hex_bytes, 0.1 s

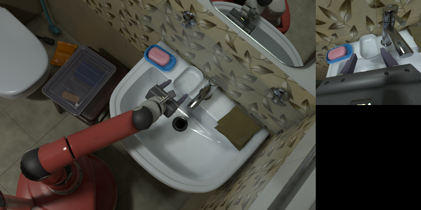R 181 1121 441, 59 48 65, 74 0 -67, 70. Camera 2046, 9 94 32, 99 -10 0

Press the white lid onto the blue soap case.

88F79B82B86A8A179928A
